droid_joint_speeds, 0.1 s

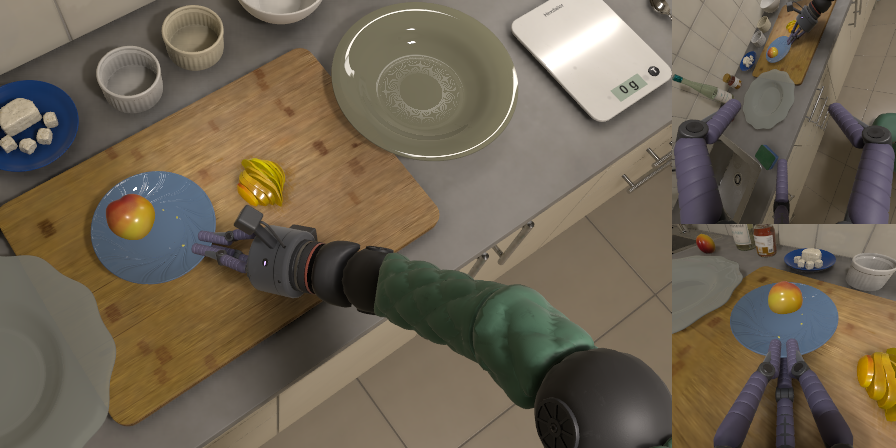R joints 20 58 27 55 99 36 0, 782 -196 44, 76 51 -41, 65 -60 45, 8. L joints 19 -17 24 126 66 31 50, 453 194 334, 61 -52 -59, -71 -69 -12, 102. Torso joints 366. Camera 430 -72 953, 28 -29 -92, -58 -81 7

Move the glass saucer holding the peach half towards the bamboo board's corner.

[-0.01, -0.03, 0.01, 0.02, 0.02, -0.01, -0.01, 1.00, 0.00, 0.00, 0.00, 0.00, 0.00, 0.00, 0.00, 0.00, 0.000]
